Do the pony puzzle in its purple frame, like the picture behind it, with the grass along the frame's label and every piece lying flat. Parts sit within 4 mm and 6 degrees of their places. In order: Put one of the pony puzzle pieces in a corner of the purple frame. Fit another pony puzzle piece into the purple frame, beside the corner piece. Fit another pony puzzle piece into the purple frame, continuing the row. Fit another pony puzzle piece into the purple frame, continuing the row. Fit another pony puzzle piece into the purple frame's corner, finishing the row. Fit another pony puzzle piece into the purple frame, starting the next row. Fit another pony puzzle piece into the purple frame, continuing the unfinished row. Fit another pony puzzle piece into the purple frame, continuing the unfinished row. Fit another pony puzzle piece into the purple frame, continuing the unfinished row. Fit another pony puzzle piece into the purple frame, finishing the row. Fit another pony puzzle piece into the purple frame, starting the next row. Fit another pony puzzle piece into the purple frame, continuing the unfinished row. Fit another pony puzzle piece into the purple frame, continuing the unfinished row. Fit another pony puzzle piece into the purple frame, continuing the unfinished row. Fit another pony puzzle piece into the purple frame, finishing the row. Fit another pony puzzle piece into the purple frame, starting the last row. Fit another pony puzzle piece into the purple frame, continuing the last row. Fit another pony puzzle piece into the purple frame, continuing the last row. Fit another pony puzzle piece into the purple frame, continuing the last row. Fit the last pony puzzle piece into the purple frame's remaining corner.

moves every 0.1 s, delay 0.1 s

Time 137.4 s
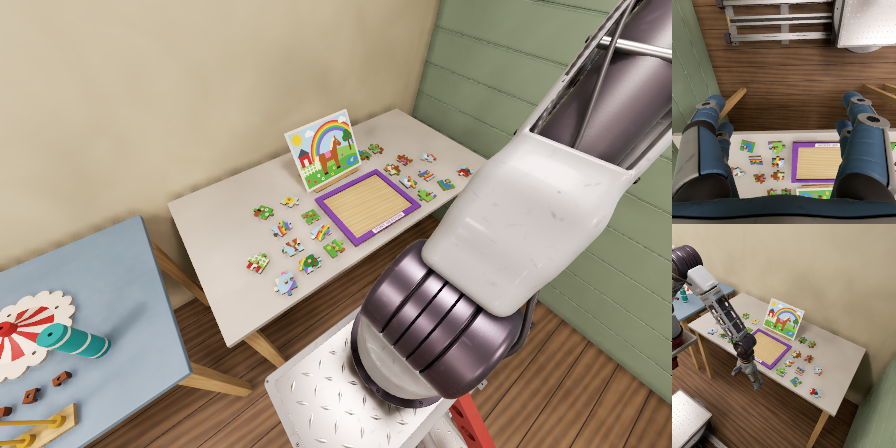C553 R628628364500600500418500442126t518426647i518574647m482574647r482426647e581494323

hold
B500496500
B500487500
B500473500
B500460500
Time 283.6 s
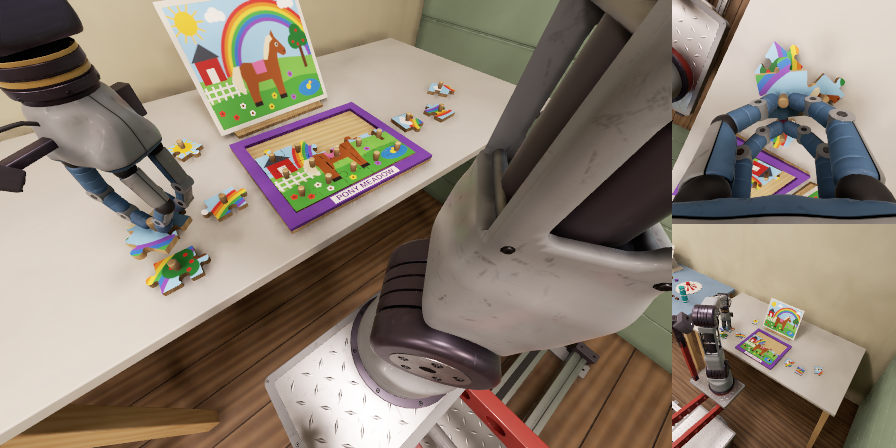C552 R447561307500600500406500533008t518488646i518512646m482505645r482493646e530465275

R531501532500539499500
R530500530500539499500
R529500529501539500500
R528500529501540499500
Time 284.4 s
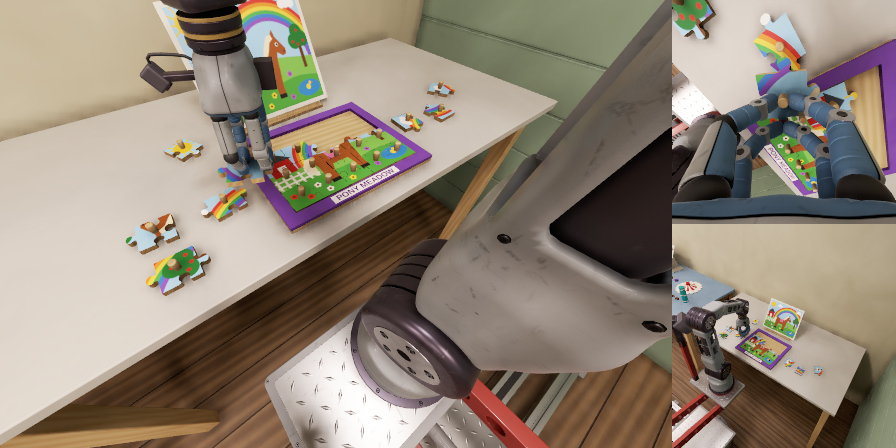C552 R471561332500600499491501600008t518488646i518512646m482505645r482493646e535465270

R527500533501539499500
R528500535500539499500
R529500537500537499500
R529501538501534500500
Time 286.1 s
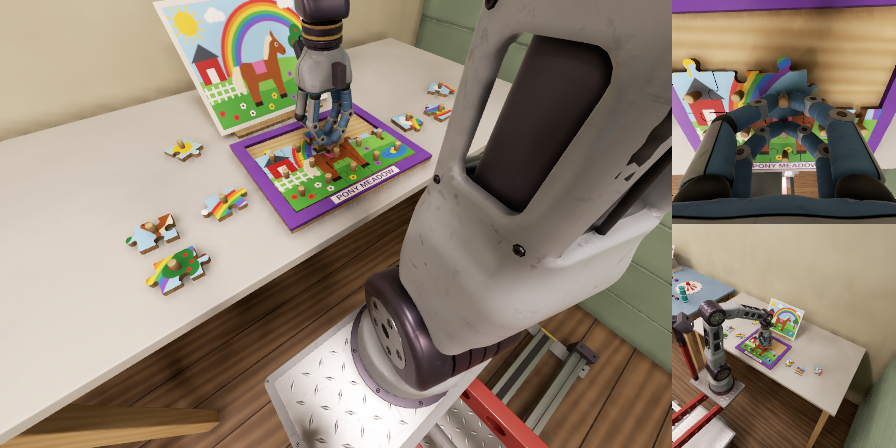C552 R496570363500600500582500557008t518488646i518512646m482506646r482492646e526465284

R499504499501505498500
R500504500
R500503500
R500503500
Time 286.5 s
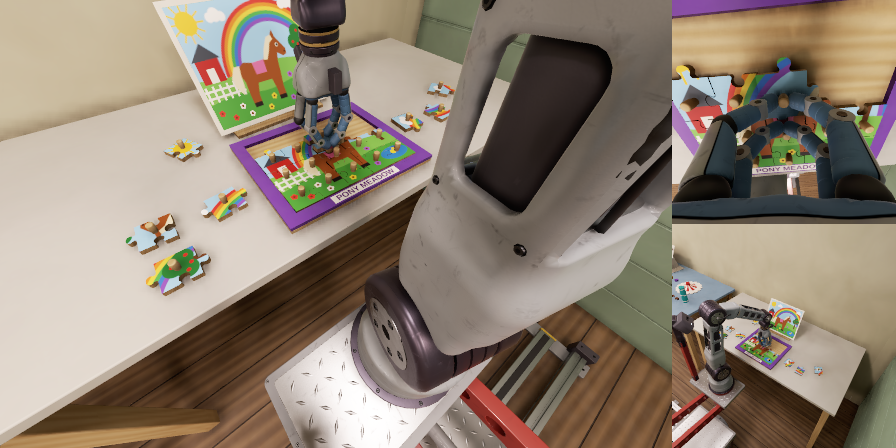C552 R496572363502600501585497552008t518488646i518512646m482506646r482492646e526465284

R500503500
R500504500
R500504500
R500504499
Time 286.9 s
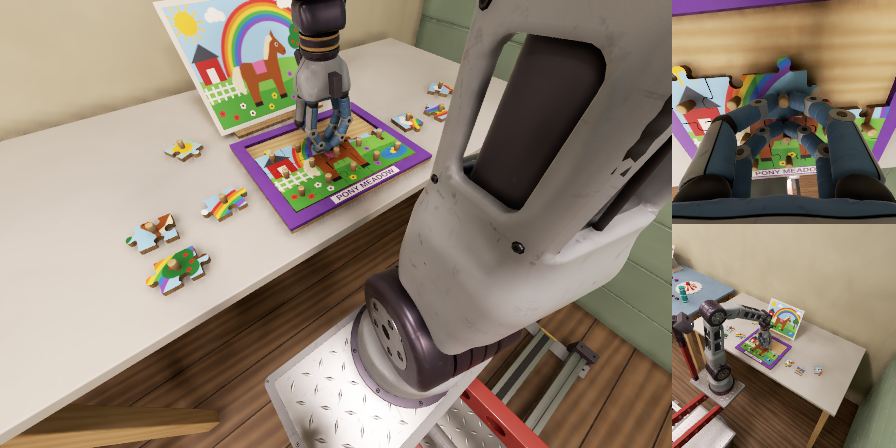C552 R496573363502600501585498552008t518488646i518512646m482506646r482492646e525465285

R500503499
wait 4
R500501500t500501499i500498499m500499499r500502499
Rt500501500i500499500m500499500r500501500
Rt500499500i500501500m500501500r500499500
hold
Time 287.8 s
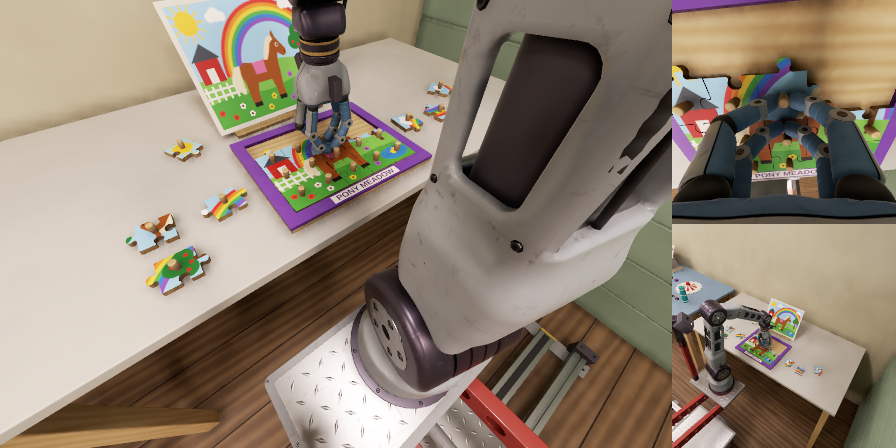C552 R496574363502600501585498552010t518487646i518513647m482507646r482492646e525465285

Rt500498500i500502500m500501500r500498500
Rt500498500i500502500m500502500r500498500
Rt500494500i500506500m500505500r500494500
Rt500492500i500507500m500510500r500490500
Rt500492501i500507500m500509501r500489501
Rt500494501i500505500r500490501
R499495500i500501500
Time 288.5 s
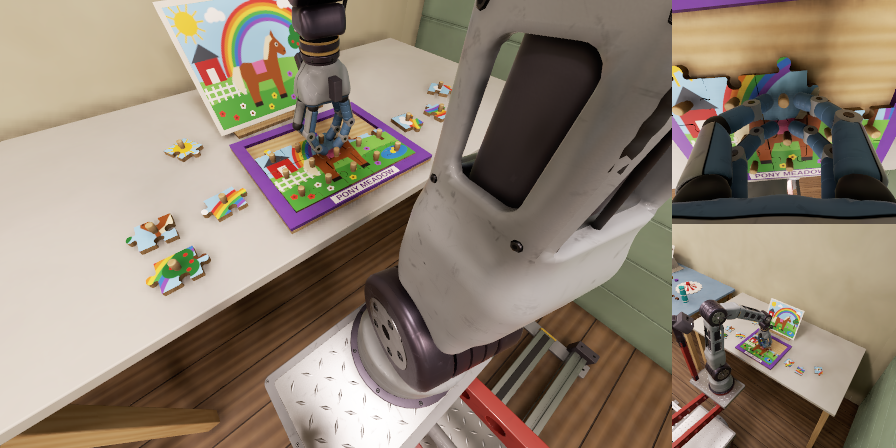C552 R496574363502600501585498552023t518480646i518519646m482514646r482484646e525465285

R499487500t500497501i500498500m500502500r500494501
R495479496t500501500i500497500r500499500
R486476488t500504500r500503500
R475479478t500505500r500504500
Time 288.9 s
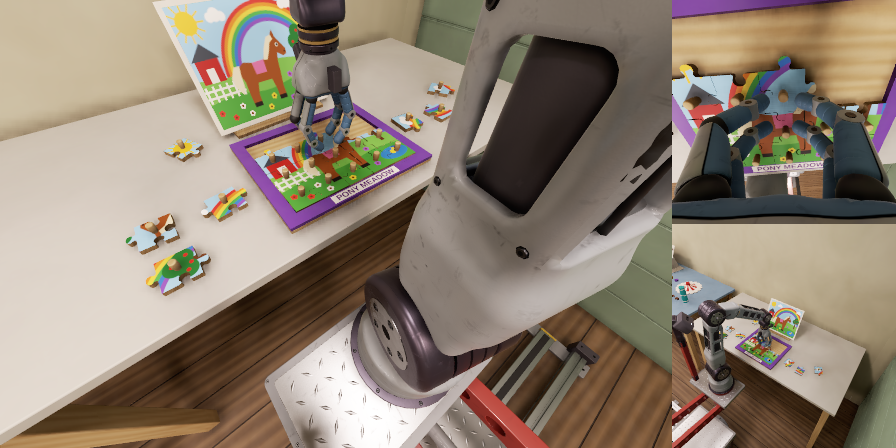C552 R495569362502600501585498552027t518477647i518520646m482518646r482478647e526465283

R465488468
R459496463499499501500
R456499462
R456500462499499501500
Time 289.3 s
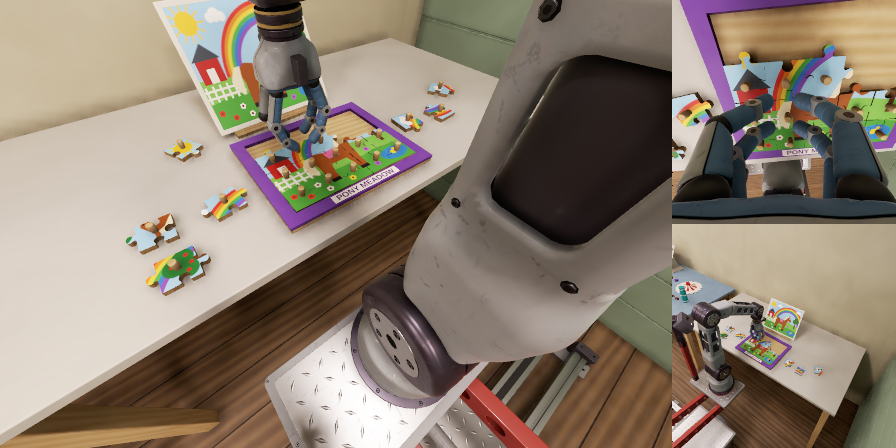C552 R482564351502600501585497553021t518482647i518518646m482518646r482481647e528465276

R456500462499499501500
R457500462
R457500462499499501500
R456501462
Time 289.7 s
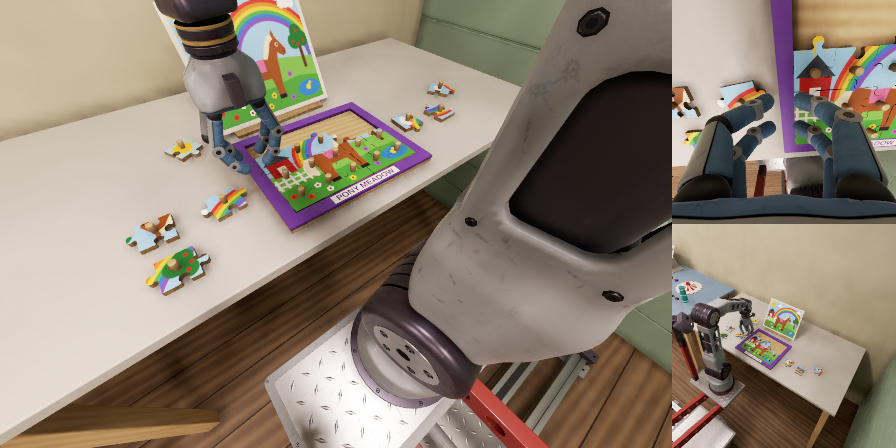C552 R464563335502600501584498554020t518482647i518518646m482518646r482482647e528465276

R456501462499499501500
R457501463499499502500
R460500465
R464502469499499501500
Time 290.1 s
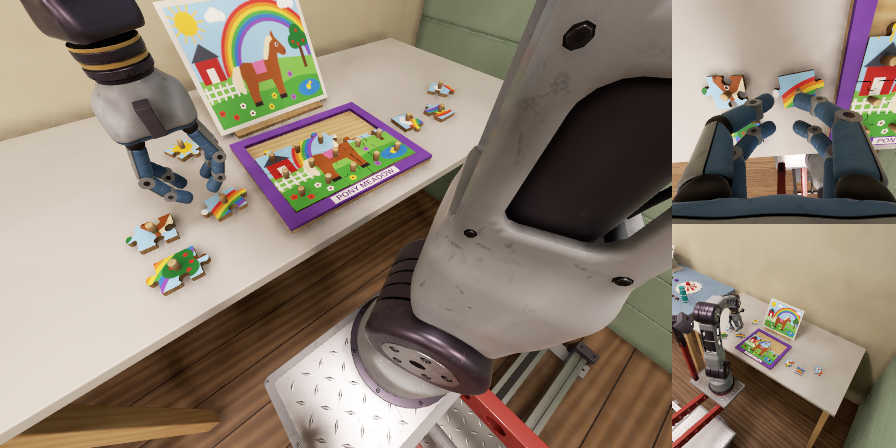C552 R446563319501600501584499555020t518482647i518518646m482518646r482482647e523465279

R469504474
R477507480
R485510487
R491509493
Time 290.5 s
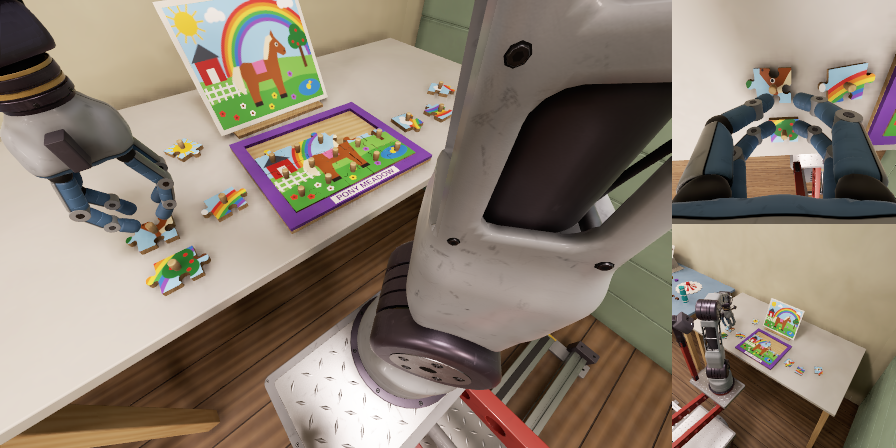C552 R434565308501600500583499556020t518482647i518518646m482518646r482482647e516466280

hold
hold
hold
hold
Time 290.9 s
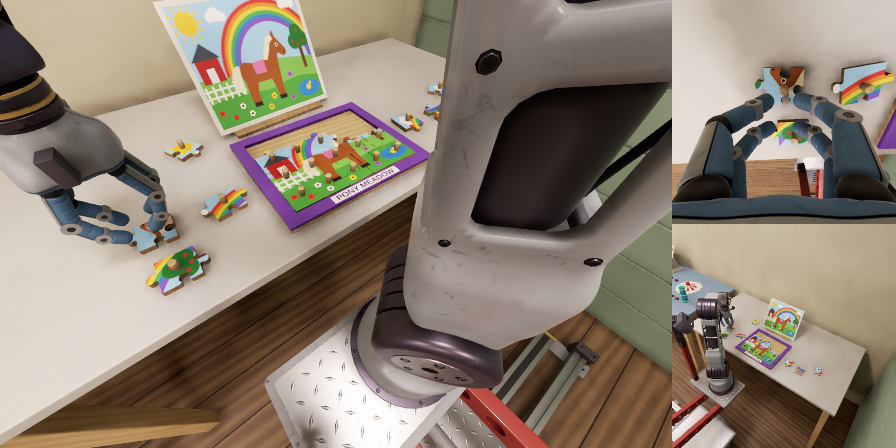C552 R431567307501600500583500556020t518482647i518518646m482518646r482482647e513466281

hold
R500507501
R500513501
R501517501
R501516500t500502500i500499500m500499500r500502500
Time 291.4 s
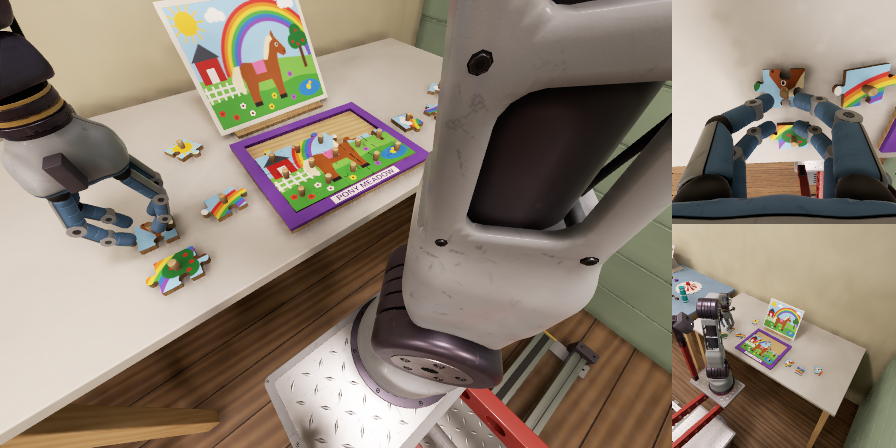C552 R431570307500600500583500556020t518482647i518518646m482518646r482482647e512466281

R500515500t500505500i500496500m500496500r500505500
R500512500t500505500
Rt500505500i500496500m500496500r500505500
R500502500t500505500i500496500m500495500r500505500
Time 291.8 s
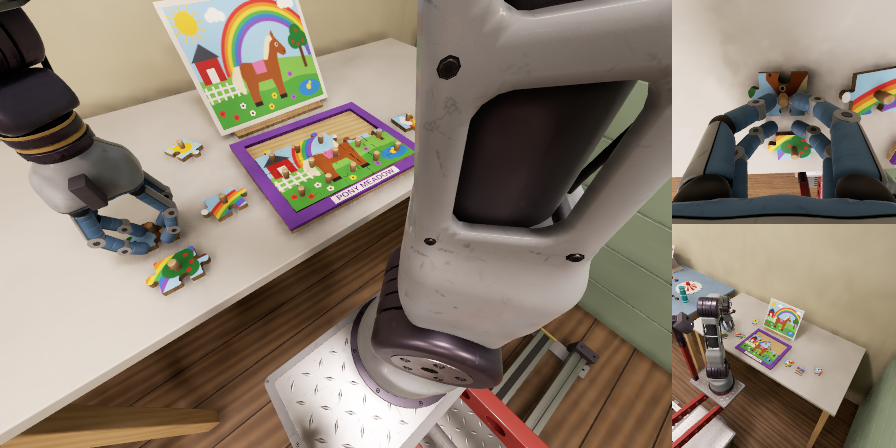C552 R432576307501600500583500556014t518486647i518516646m482516646r482485647e510467282

Rt500505500i500496500r500505500
Rt500501500i500501500m500495500r500505500
Rt500499500m500495500r500505500
Rm500495500r500505500
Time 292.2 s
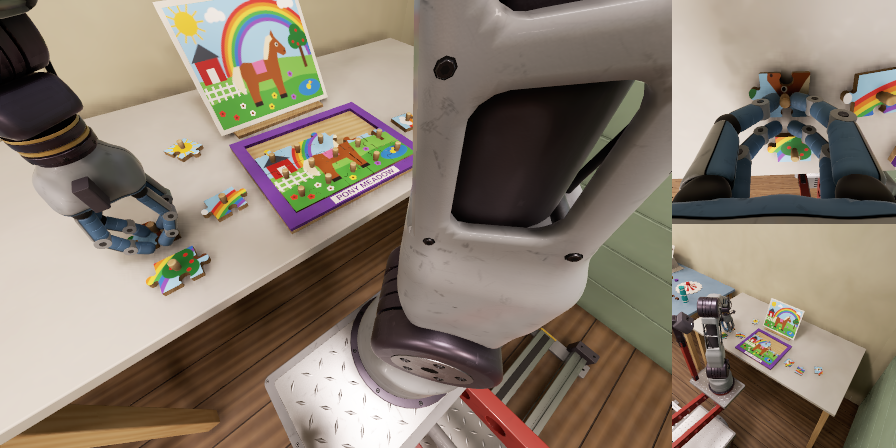C552 R432576307500600500583500556009t518489647i518514647m482511646r482490647e510467282

Rm500495500r500504500
Rt500503499i500497499m500498499r500503499
Rt500507497i500492497m500493496r500507496
Ri500491497m500493496r500508495
Rt500506498i500491497r500508496
R500498500m500493497
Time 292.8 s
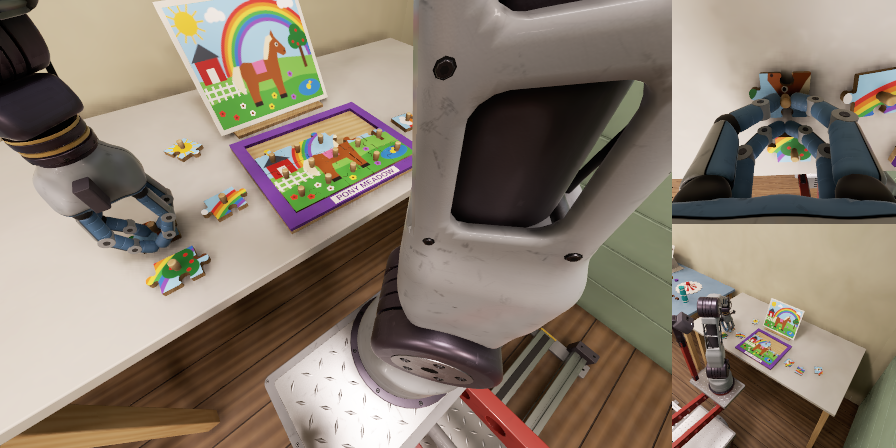C552 R432576307500600500583500556008t518490646i518514646m482507646r482495646e510467282

R500492500
R501484501500498500500
R505474505500492500500
R512468510500484500500
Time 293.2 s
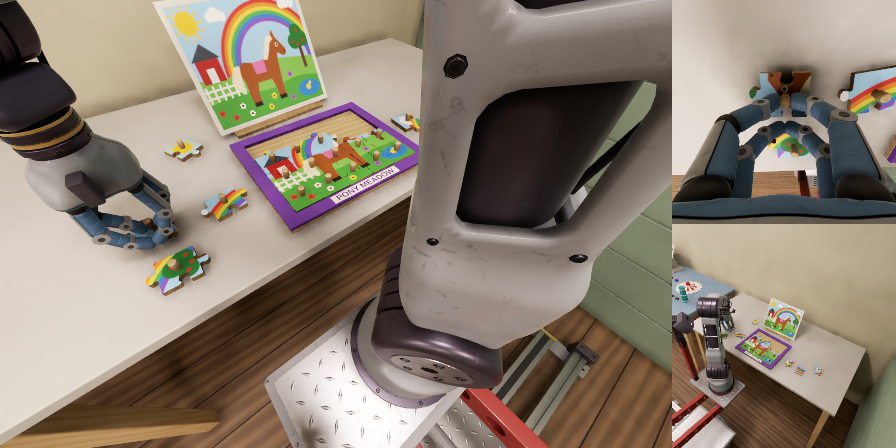C552 R432573307500600500583500556008t518490647i518514646m482507646r482495646e511466281

R524471521500474500500
R534479531500467500500
R539490536500462500500
R537496535500461499500
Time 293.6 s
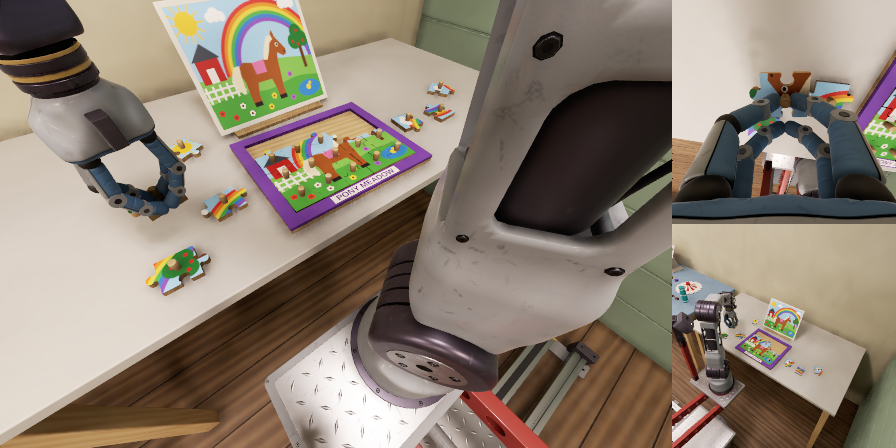C552 R441562315500600500559500580008t518490647i518514646m482507646r482495646e521465279

R534500533501460499500
R532500532501460499500
R530500532501460500500
R528500531500460499500
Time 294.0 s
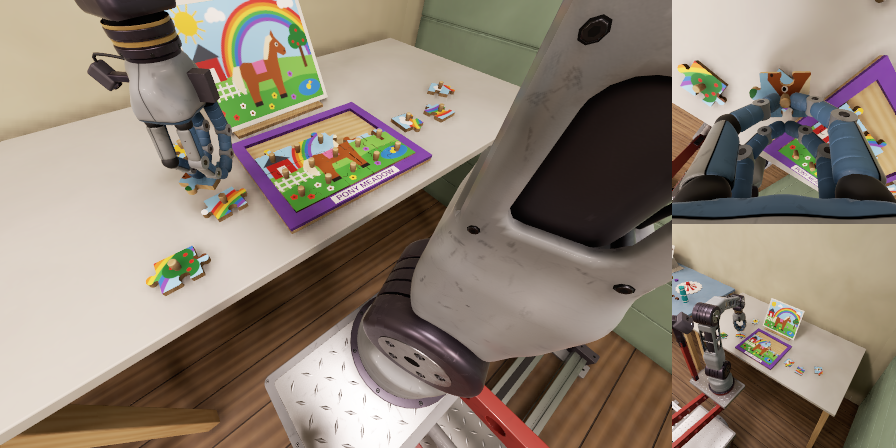C552 R455561329500600500507500600008t518490647i518514646m482507646r482495646e527465277

R527501530500460499500
R525501529501460499500
R524500529501460500500
R524500528501460500500
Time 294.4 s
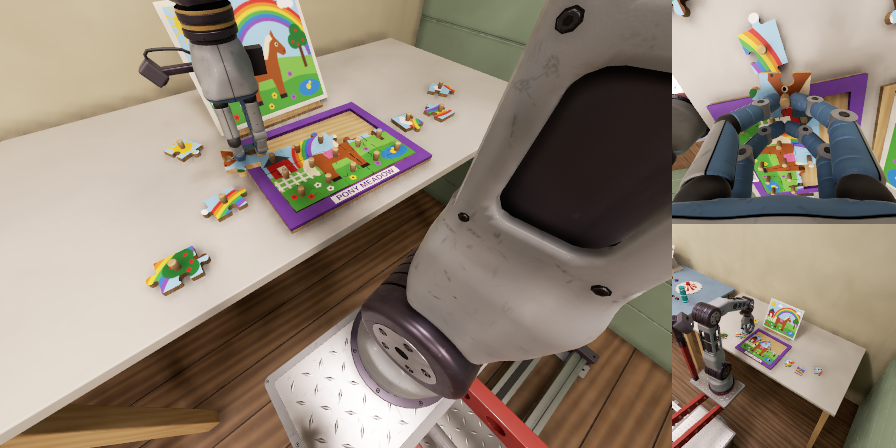C552 R467561341500600500452500588008t518490647i518514646m482507646r482495646e527465277

R524500528500460500500
R523500527500460499500
R523500528501460499500
R524500528501460499500
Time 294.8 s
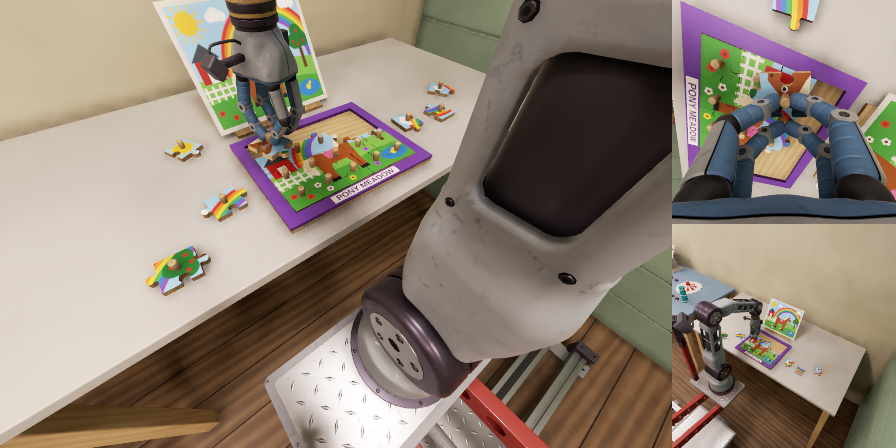C552 R476561353499600499413500548008t518490647i518514646m482507646r482495646e526465280

R525500528500460500500
R526500528500461500500
R528500529501461500500
R530501530501462499500
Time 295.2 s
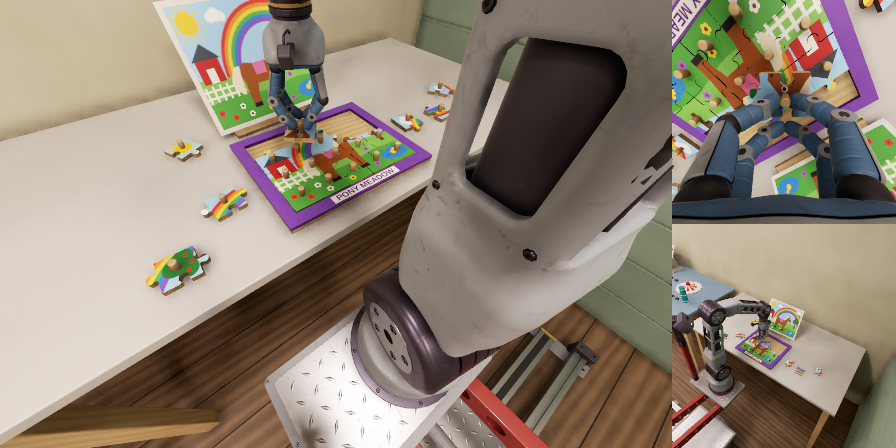C552 R487561364499600499400499494008t518490647i518514646m482507646r482495646e525465284

R530503528501467499500
R528507525500473499500
R520512518501483500500
R512518511500491500500
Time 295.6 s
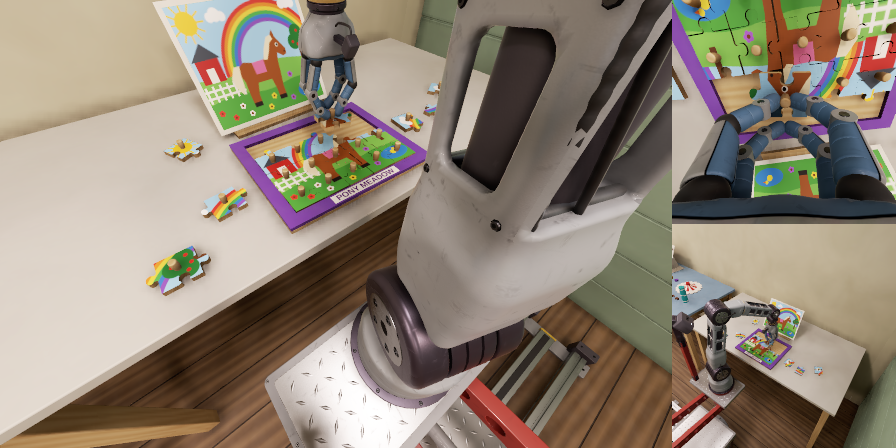C552 R499562376499600500414499449008t518490647i518514646m482507646r482495646e524466291

R506517505
R502515502500499499500
R500507500
hold
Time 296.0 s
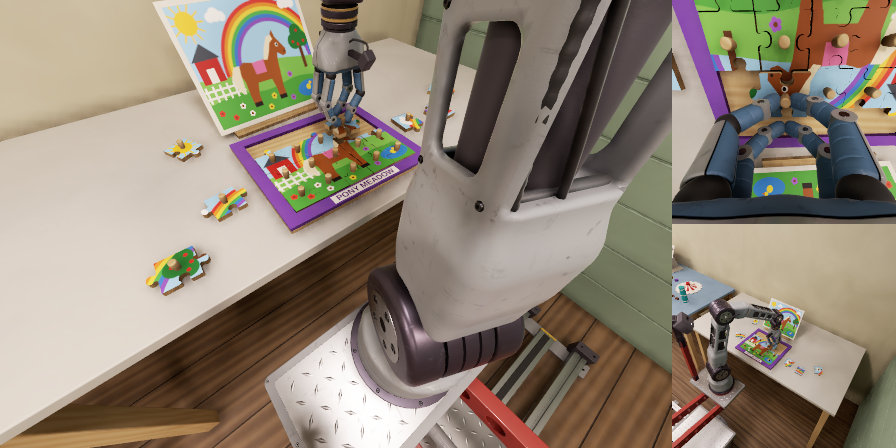C552 R503569379499600500418499442008t518490647i518514646m482507646r482495646e524467296

R500500499
hold
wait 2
R500502501501499499500
R500504501502499498500
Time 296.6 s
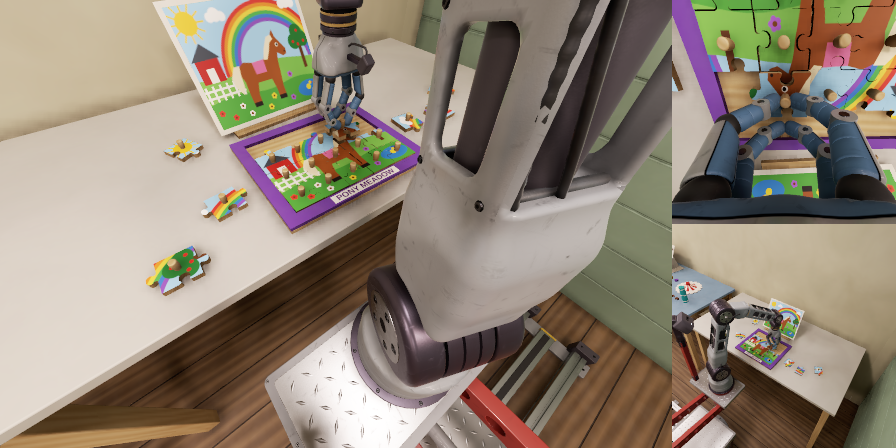C552 R502570379500600500418500442008t518490647i518514646m482507646r482495646e524467296

R500504500
R501503500
R501503500
R500503500
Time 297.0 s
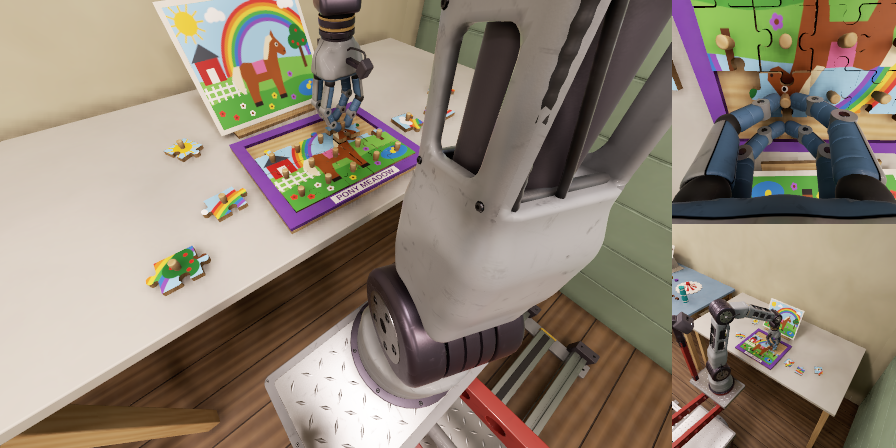C552 R503571379502600502419502441008t518490647i518514646m482507646r482495646e523467296

R500503500
R500504500
R500505500
R500506500500501500500
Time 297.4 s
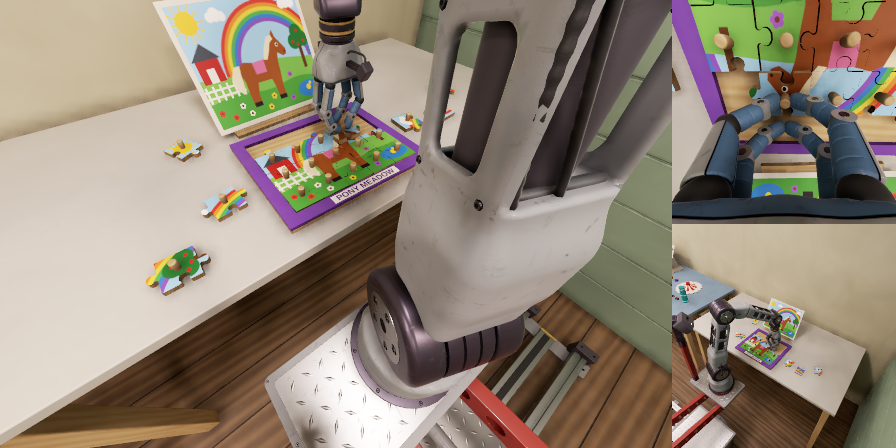C552 R503572379502600502419502441008t518490647i518513646m482507646r482495646e523467296

R500504500
R500502500500501500500
hold
hold
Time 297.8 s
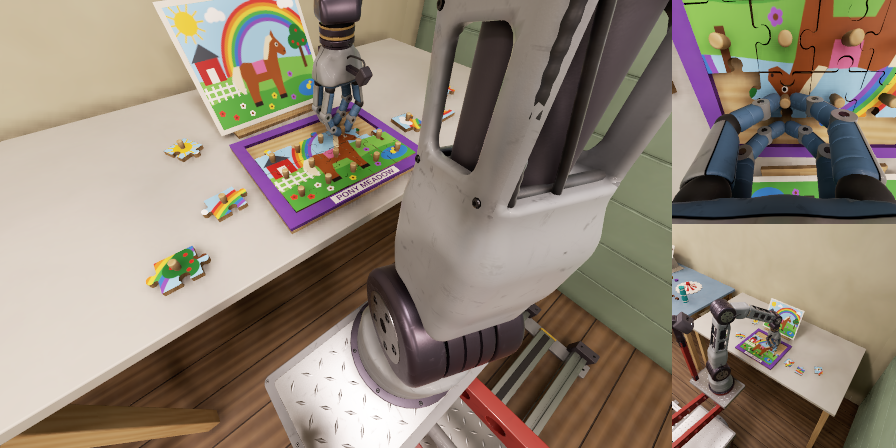C552 R503574379502600502418502442008t518490647i518514646m482507646r482495646e523467297

hold
Rt500503499i500496499m500496499r500504499
Rt500501500i500499500m500499500r500501500
Rt500499500i500501500m500501500r500499500
Rt500499500
Rt500499500i500501500m500501500r500499500
Rt500498500i500502500m500501500r500499500
Rt500494500i500506500m500505500r500495500
Rt500491500i500509500m500509500r500490500
Rt500491500i500510501
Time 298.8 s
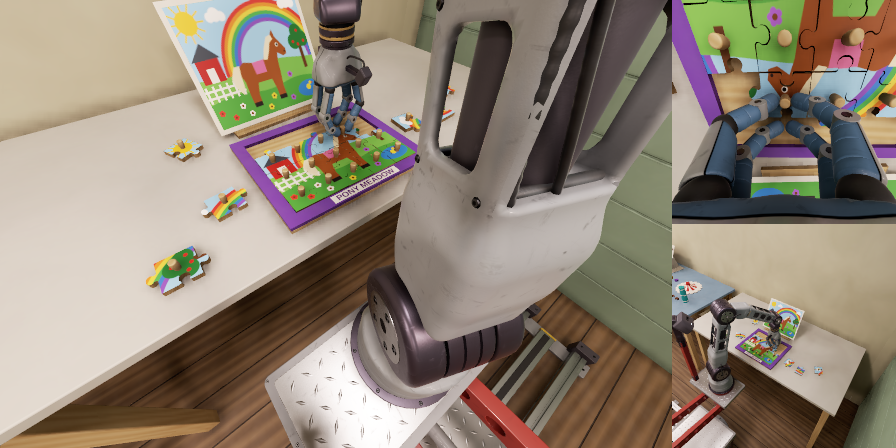C552 R503574379502600501418502443015t518486647i518517646m482510646r482491646e523467297

Ri500509501r500493500
Rt500498500i500508501m500503500
Rt500502500
R500495500t500503500
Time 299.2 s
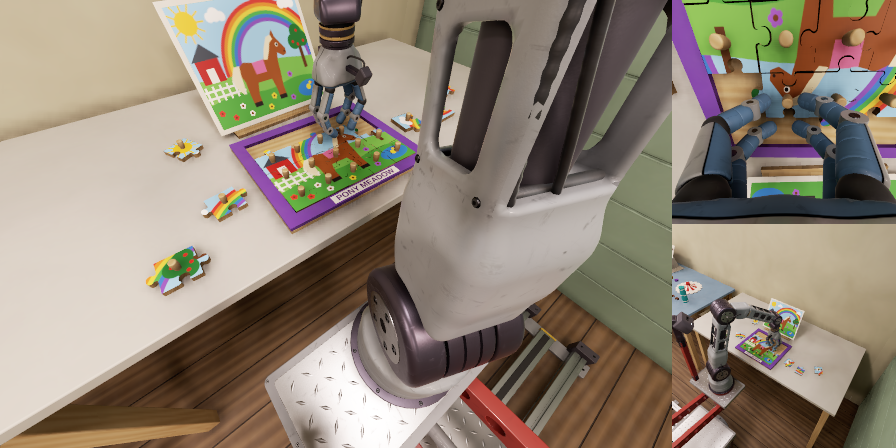C552 R503574379502600501418502443029t518479647i518524646m482517646r482483646e523467297

R500487499i500504501
R496478494i500498501
R488474484i500495500
R478478471i500493500
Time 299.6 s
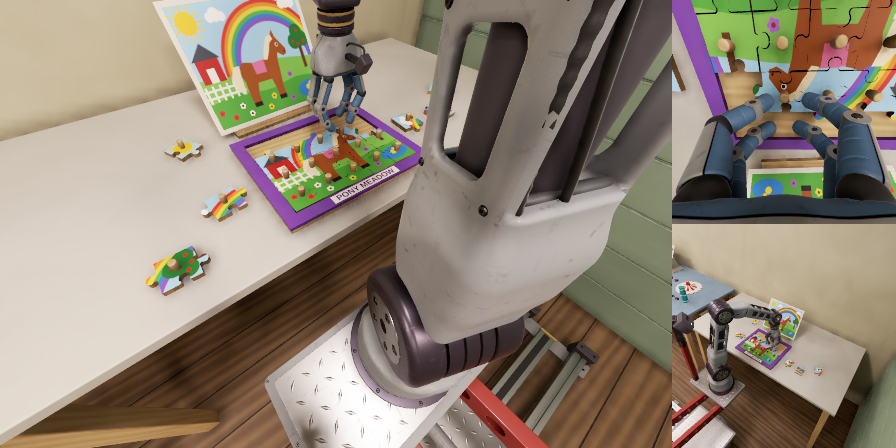C552 R501568377502600502418502443029t518482647i518527647m482518646r482482646e524467294

R470488460i500494499
R466496455i500495500
R465499453i500496500
R464500452499500501500
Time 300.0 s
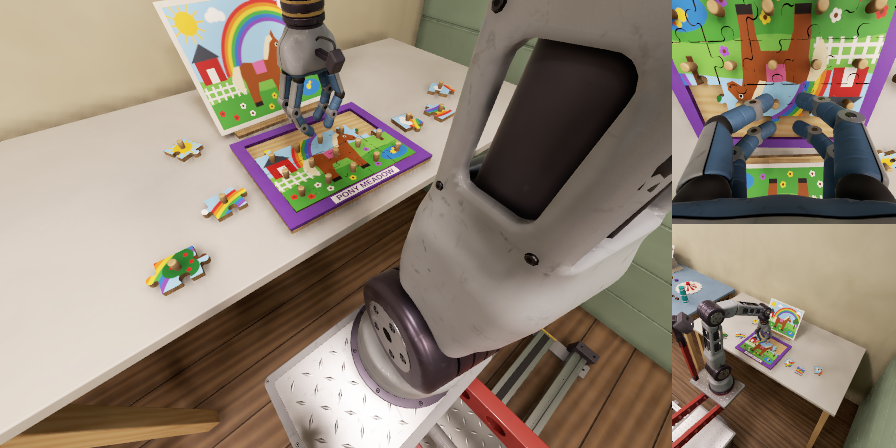C552 R489563361502600502418503443022t518482647i518520647m482518646r482482646e526465282

R464500452
R464500452
R464500452
R464501452499500502500
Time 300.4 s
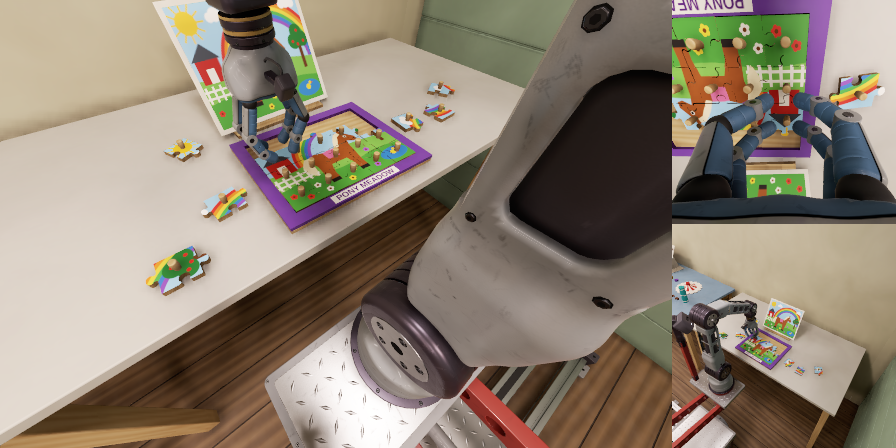C552 R474563341502600502418503443020t518482647i518518647m482518646r482482646e530465274

R464501453
R463500453
R463500452498500501500
R464500453
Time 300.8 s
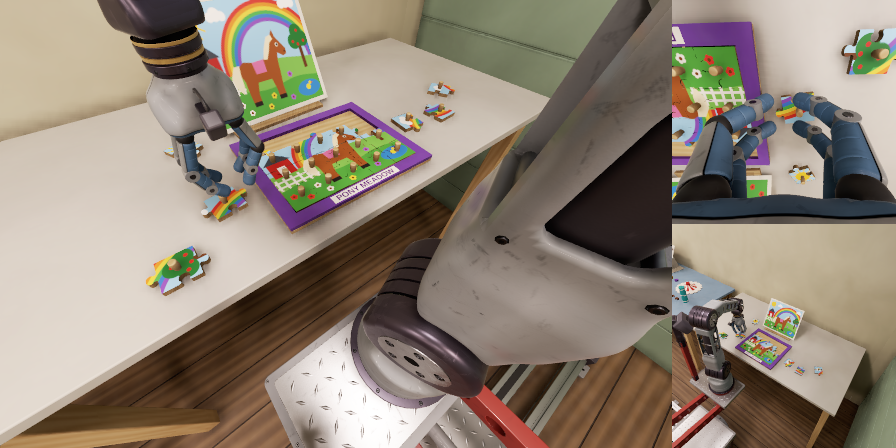C552 R459563322501600502418502443020t518482647i518518647m482518646r482482646e533465273

R466501456
R469502460
R474504466
R480507475
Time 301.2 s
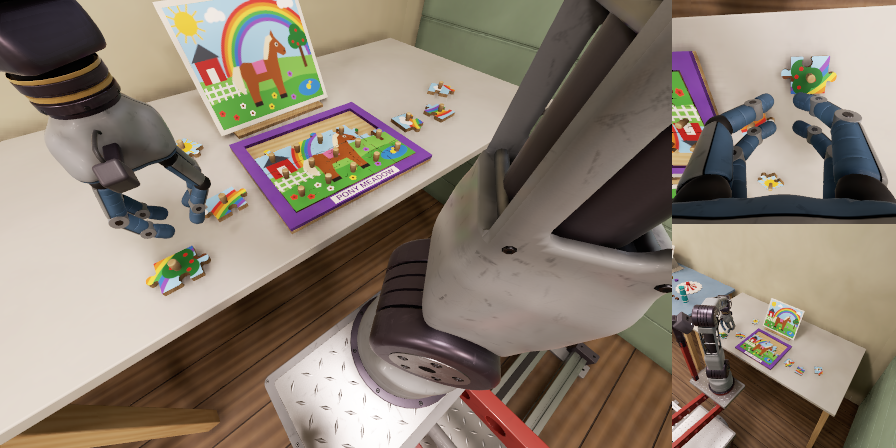C552 R446564304501600501418501443020t518482647i518518647m482518646r482482646e529465276

R487511484
R493511491
R497506496
hold
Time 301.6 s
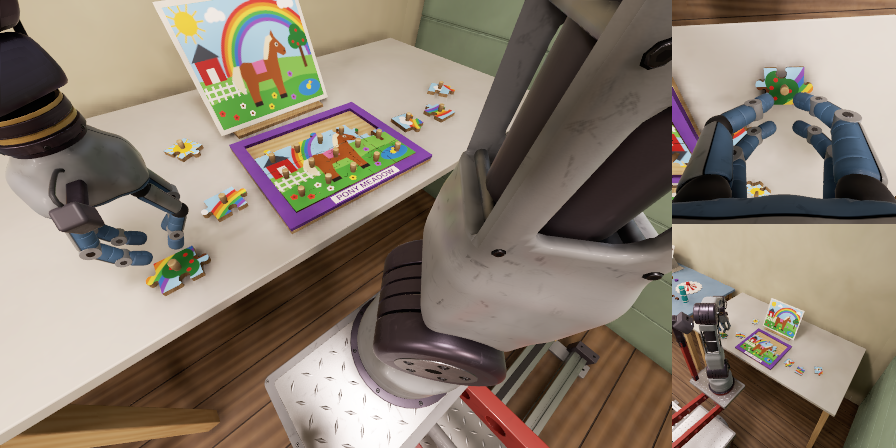C552 R442567298500600501418501443020t518482647i518518647m482518646r482482646e525465277

hold
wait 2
R500507500
R500513500500499500500
R500517500
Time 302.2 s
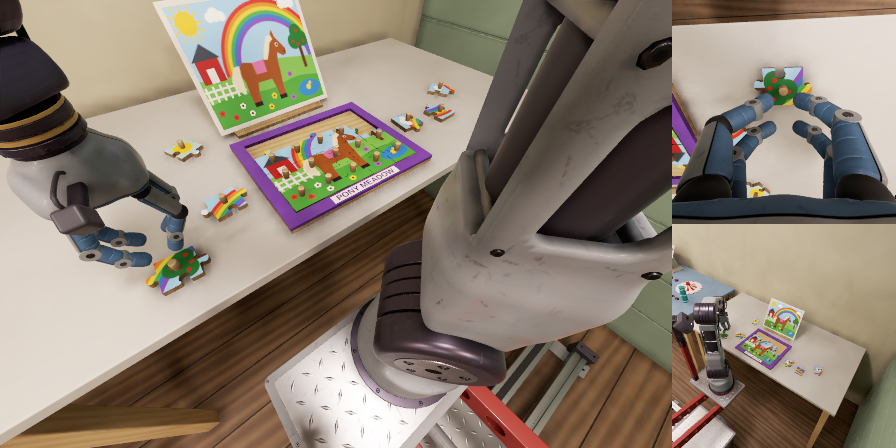C552 R441568298500600500418500443020t518482647i518518647m482518646r482482646e524465277

R501516500t500502500i500498500m500499500r500501500
R500514500500500501500t500505500i500495500m500496500r500505500
R500511500t500505500i500495500
R500507500t500505500i500495500m500496500r500505500
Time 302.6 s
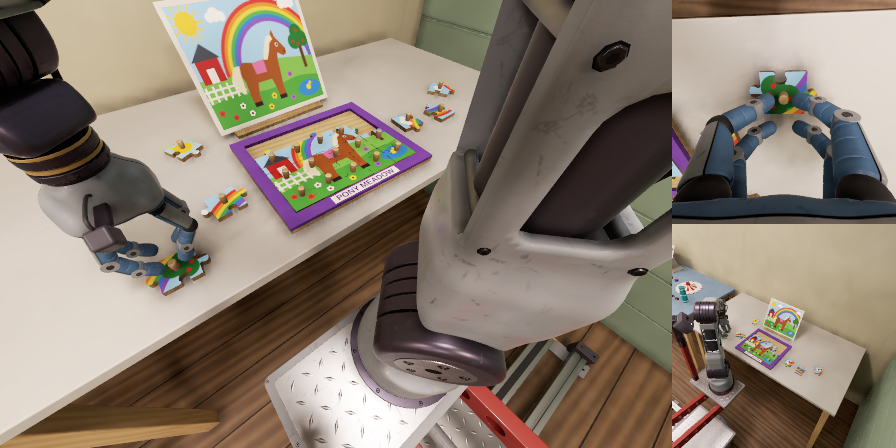C552 R442575298500600500419500442017t518484647i518517647m482517646r482483646e521465278

Rt500505500i500495500m500496500r500505500
Rt500503500i500495500m500496500r500505500
Rt500500499i500499500m500496500r500505500
Rt500499499m500496500r500505500
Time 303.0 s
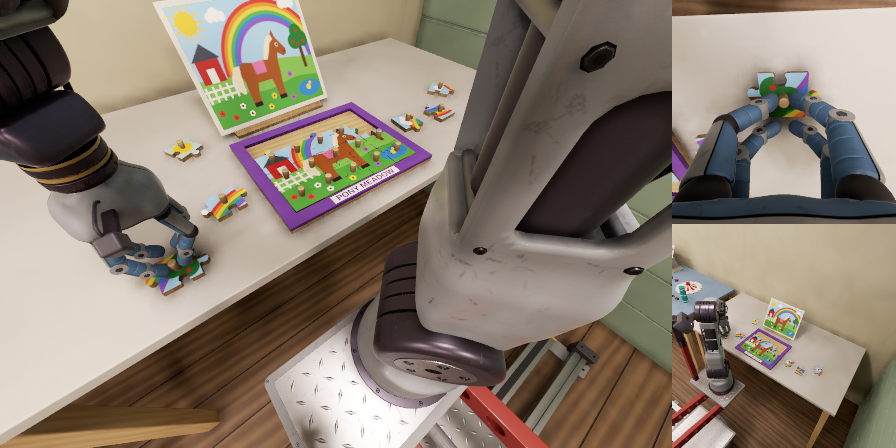C552 R442576298500600500419500442009t518488647i518513647m482512646r482489647e521465278

Rm500496500r500505500
Rm500495500
Rm500495500
Rt500503499i500495498m500497498r500504498
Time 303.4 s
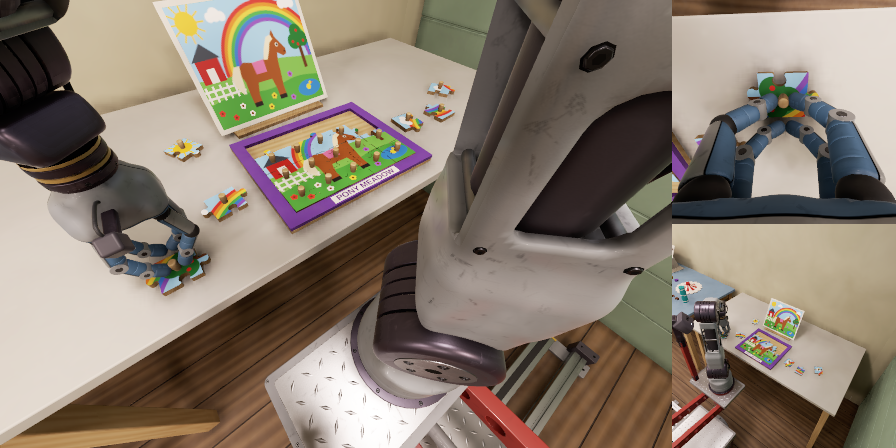C552 R441576298499600500419500442010t518486646i518512647m482508647r482494647e520465278

Rt500506498i500490497m500493496r500509496
Rm500493496
R500499500i500491497
R500493500r500508496
R500485501500501500500i500494497m500494497r500507497
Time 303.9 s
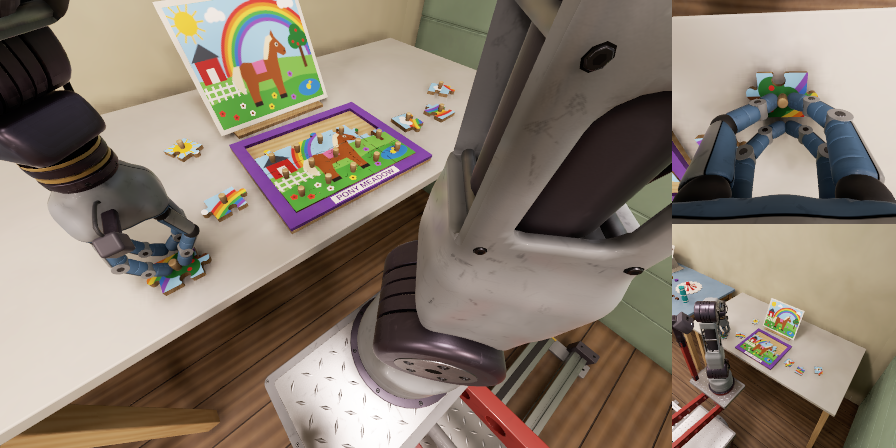C552 R442576298500600500419500442008t518487646i518511647m482507646r482495646e521465278

R503473504500503500500t500503499i500496498m500496498r500504498
R509467510500506500500
R519469522500511500500
R529478534500515500500
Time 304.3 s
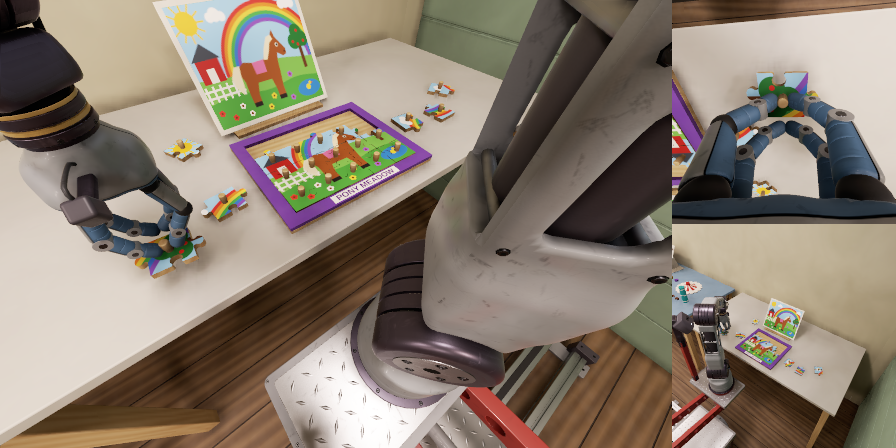C552 R444565301499600500415499447008t518487646i518511646m482508646r482495646e526465276

R535488541500518499500
R537496543500520499500
R538500544500522499500t500504498i500494498m500495498r500506497
R539500545501523500500t500505498i500493498m500494498
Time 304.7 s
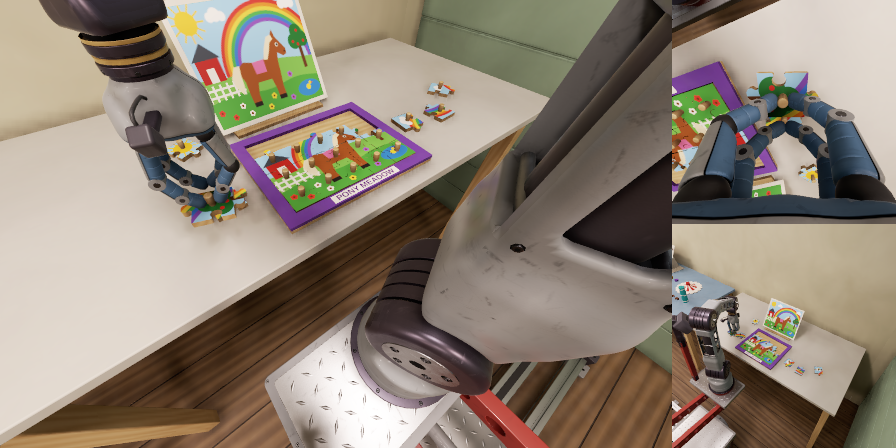C552 R458561317499600499404499471008t518487646i518511646m482508646r482495646e534465273

R539500544501524499500i500493497m500493497r500507497
R539501544501525499500t500506498i500492497m500492497r500508497
R539501544501526499500
R539501543501526499500
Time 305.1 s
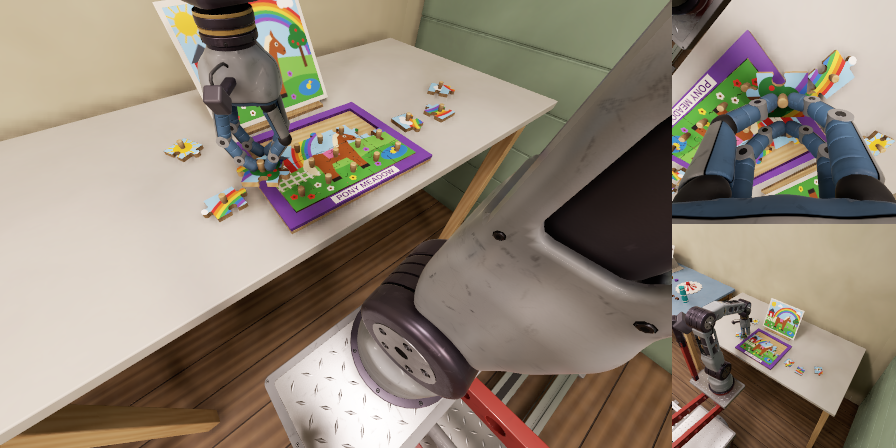C552 R474561335499600500400499505008t518487646i518511646m482507646r482495646e535465270

R539501542501526499500
R539501543501526499500
R539500543501525499500
R538501542500524499500
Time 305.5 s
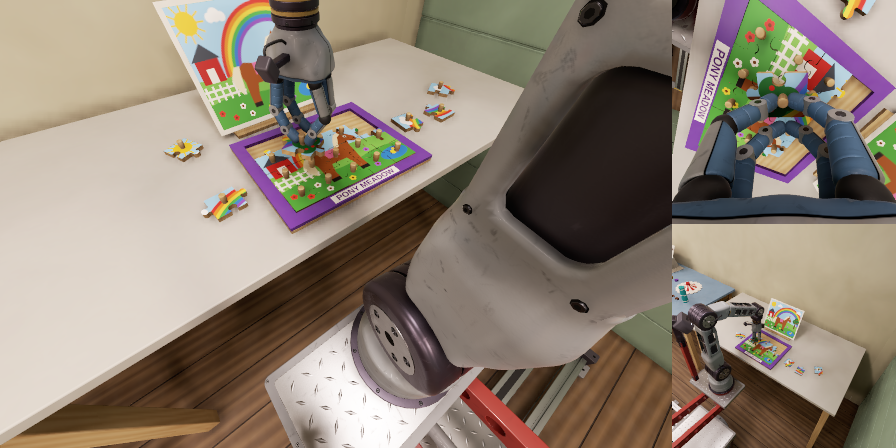C552 R490561353499600500409500541007t518488646i518511646m482507646r482495646e531465272

R538501542500523499500
R538501542501522499500
R537501541501520499500
R535502540501518499500
